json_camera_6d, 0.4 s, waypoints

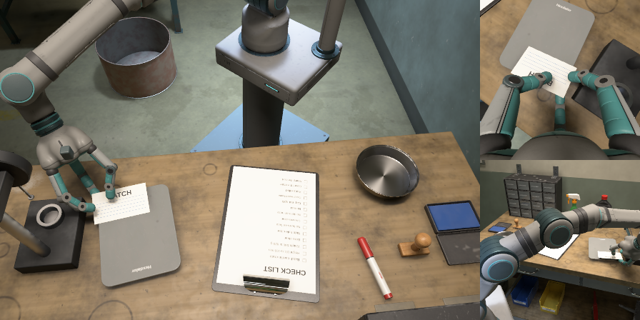R -330 87 848, 40 83 39, -92 38 12, 38, tips 0 -28 179, 25 14 179, -26 15 180. Camera 1695, -1 -56 -83
{"arm": {"position": [-0.330, 0.087, 0.848], "rotation": [0.046, 0.404, -0.914, -0.916, 0.381, 0.122], "gripper": 0.038, "thumb": [0.000, -0.028, 0.179], "index": [0.025, 0.014, 0.179], "middle": [-0.026, 0.015, 0.180]}}

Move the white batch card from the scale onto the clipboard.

{"arm": {"position": [-0.329, 0.083, 0.841], "rotation": [0.046, 0.403, -0.914, -0.916, 0.381, 0.122], "gripper": 0.037, "thumb": [0.000, -0.029, 0.179], "index": [0.025, 0.015, 0.179], "middle": [-0.025, 0.014, 0.179]}}
